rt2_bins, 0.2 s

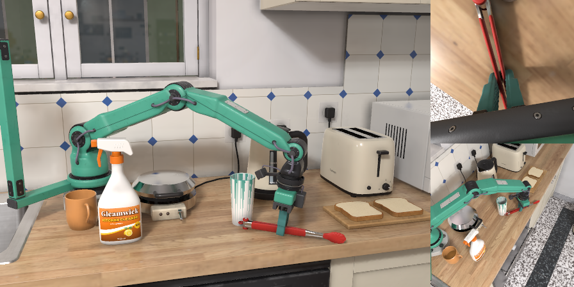R 595 106 15, -12 -2 -99, -17 98 0, 12. Camera 990 -870 491, -51 83 -23, 85 52 0

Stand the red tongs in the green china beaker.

0 128 125 134 128 128 126 242
